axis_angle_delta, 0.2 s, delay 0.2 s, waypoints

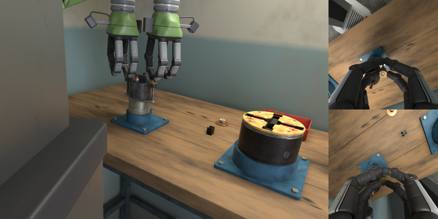R 447 -121 142, 0 1 -100, -86 -51 0, 0, tips 18 -8 143, 18 4 142, -18 12 145, -18 -13 145. L 471 -14 136, 0 0 -100, 86 51 0, 0, tips 18 7 142, 18 -3 141, -18 -15 146, -18 15 146. Camera -175 -173 274, 94 6 -34, 9 -99 7

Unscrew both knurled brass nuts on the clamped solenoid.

right position: -0.2 0.0 -0.4; rotation: -0.42 0.66 -0.62 0.8; thumb: 0.0 0.3 -0.1; index: 0.0 -0.5 -0.2; middle: 0.0 -1.4 -0.6; ring: 0.0 1.5 -0.6
left position: 0.0 0.0 0.1; rotation: -0.05 -0.12 -0.99 0.4; gripper: 1.4; thumb: 0.0 0.9 0.3; index: 0.0 -1.2 0.5; middle: 0.0 0.4 -0.1; ring: 0.0 -0.4 -0.1
